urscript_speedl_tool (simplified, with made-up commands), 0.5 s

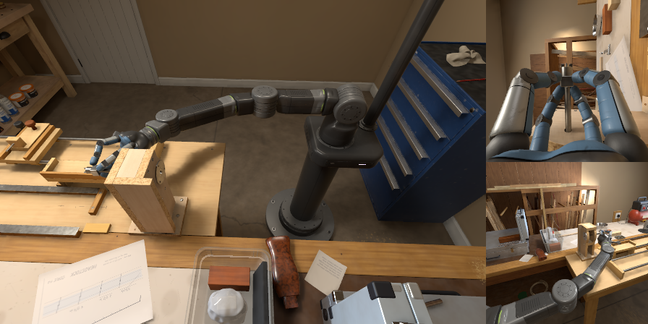R -377 497 396, -53 -9 -84, 61 64 -46, 21, tips 0 -22 145, 21 1 145, 1 15 145, -14 0 145. Camera 1560, 1 76 65, 100 -1 0

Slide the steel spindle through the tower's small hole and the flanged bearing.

speedl(in_tool([0.000, 0.002, -0.006, 0.02, 0.02, -0.01]), a=5)
rq_move(244)
set_thumb([0.000, 0.000, 0.000])
set_index([0.000, 0.000, 0.000])
set_middle([0.000, 0.000, 0.000])
set_ring([0.000, 0.000, 0.000])
